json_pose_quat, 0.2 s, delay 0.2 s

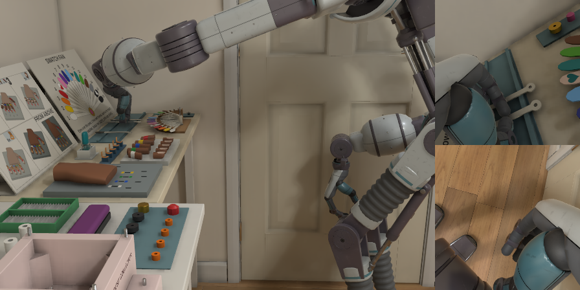R 166 -155 446, -62 -13 -77, 75 17 -63, 37, tips 21 29 153, 30 87 155, 6 87 154. L 894 259 789, 3 -3 -100, -59 81 -4, 0, tips 24 -46 134, 27 -69 137, 9 -55 93. Base. Camera -383 1488 1204, 55 -79 -28, -82 -57 -2
{"right": {"position": [0.166, -0.155, 0.446], "rotation": [0.215, -0.589, -0.735, 0.258], "gripper": 0.037, "thumb": [0.021, 0.029, 0.153], "index": [0.030, 0.087, 0.155], "middle": [0.006, 0.087, 0.154]}, "left": {"position": [0.894, 0.259, 0.789], "rotation": [0.008, -0.310, 0.950, -0.017], "gripper": 0.000, "thumb": [0.024, -0.046, 0.134], "index": [0.027, -0.069, 0.137], "middle": [0.009, -0.055, 0.093]}, "base": [0.000, 0.000, 0.000]}

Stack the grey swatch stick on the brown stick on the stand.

{"right": {"thumb": [0.022, 0.029, 0.153], "index": [0.030, 0.087, 0.154]}, "left": {"thumb": [0.024, -0.047, 0.132], "index": [0.027, -0.067, 0.134], "middle": [0.009, -0.055, 0.089]}}
